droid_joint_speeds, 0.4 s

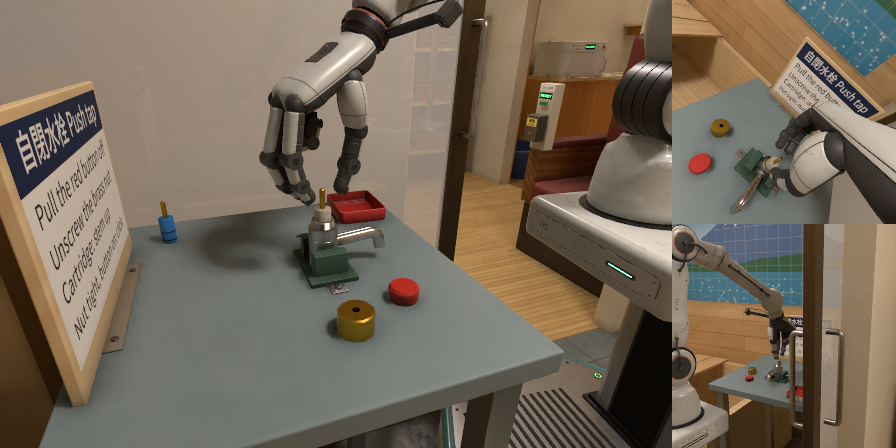R joints 10 2 121 28 34 -65, 589 -7 129, -1 0 -100, 95 32 -1, 37, tips 21 38 176, 34 95 178, 9 96 178, -14 57 94, -31 55 84. Torso joints 439. Base. Camera 671 503 297, -18 -90 -40, -98 20 -1

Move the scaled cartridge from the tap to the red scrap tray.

[0.00, 0.10, 0.08, 0.25, -0.15, -0.20, 0.90, 0.000, 0.018, -0.005, -0.001, -0.013, -0.003, 0.000, -0.012, -0.003, 0.000, 0.001, -0.004, 0.000, 0.001, -0.005, 0.000, 0.000, 0.000, 0.000]
